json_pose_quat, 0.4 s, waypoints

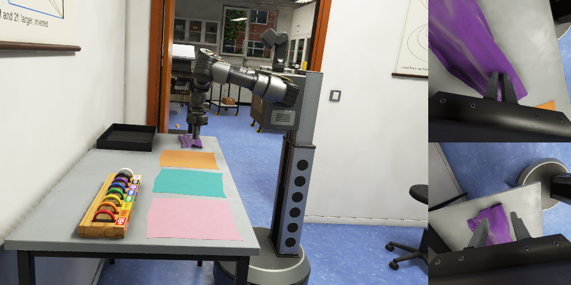R 431 -161 82, 0 1 -100, -100 5 0, 44. L 446 0 38, 0 0 -100, -74 67 0, 9. Base. Camera 546 1766 464, -11 -96 -25, -99 9 9
{"right": {"position": [0.431, -0.161, 0.082], "rotation": [0.004, -0.691, 0.723, 0.001], "gripper": 0.044}, "left": {"position": [0.446, 0.000, 0.038], "rotation": [0.002, -0.405, 0.914, 0.002], "gripper": 0.009}, "base": [0.000, 0.000, 0.000]}

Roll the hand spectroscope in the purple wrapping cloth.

{"right": {"position": [0.431, -0.162, 0.081]}, "left": {"position": [0.437, 0.000, 0.035], "rotation": [0.001, -0.405, 0.914, 0.003]}}
